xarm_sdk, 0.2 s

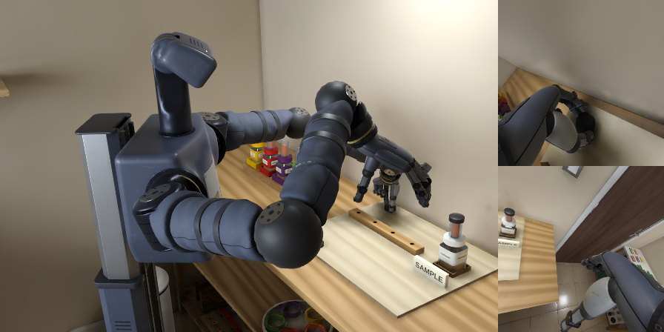R 486 -149 389, 0 0 -100, 100 0 0, 96, tips 15 -12 123, 21 106 124, 4 106 125, -13 107 122, -28 104 102. L 606 527 24, 1 1 -100, -1 -100 -1, 33, tips 15 -21 124, 24 -69 125, 6 -69 125, -9 -40 66, -22 -39 60. Base. Camera 323 -1098 857, -10 92 -39, 99 9 -5
right.set_servo_cartesian([486.5, -148.6, 388.6, -180.0, 0.0, 90.0])
right.set_gripper_position(850)
right.move_thumb(14.9, -12.0, 123.1)
right.move_index(21.1, 105.6, 124.2)
right.move_middle(4.0, 106.3, 125.3)
right.move_ring(-12.5, 106.7, 121.6)
right.move_little(-28.1, 104.4, 102.2)
left.set_servo_cartesian([605.6, 526.6, 24.2, -179.4, -0.3, -0.5])
left.set_gripper_position(292)
left.move_thumb(15.3, -20.9, 124.2)
left.move_index(24.0, -68.7, 125.4)
left.move_middle(6.3, -69.0, 125.3)
left.move_ring(-9.5, -40.0, 65.7)
left.move_little(-21.5, -39.2, 59.5)
base.move(0.0, 0.0, 0.0)

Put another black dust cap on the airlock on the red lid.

right.set_servo_cartesian([486.4, -148.6, 388.9, -180.0, 0.0, 90.0])
left.set_servo_cartesian([605.6, 526.6, 24.9, -179.4, -0.3, -0.6])
left.set_gripper_position(145)
left.move_thumb(17.2, -42.9, 119.2)
left.move_index(23.0, -60.3, 123.4)
left.move_middle(6.3, -58.4, 122.3)
left.move_ring(-9.9, -40.4, 63.2)
left.move_little(-20.5, -39.2, 57.6)
base.move(-0.1, 0.0, 0.0)
